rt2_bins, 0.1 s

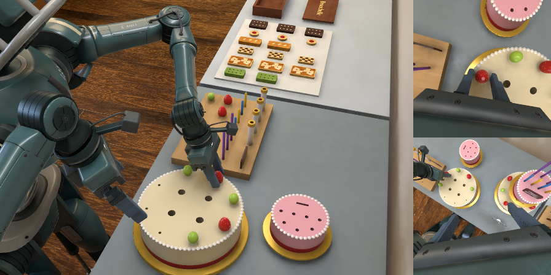R 327 -236 1250, 36 21 -91, 51 -86 0, 110. L 461 87 961, 35 -6 -93, -17 -99 0, 38. Base. Camera 504 -745 1822, -6 75 -66, 100 9 0

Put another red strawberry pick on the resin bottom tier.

0 128 128 128 128 128 128 0 128 128 129 128 128 128 153 128 128 128
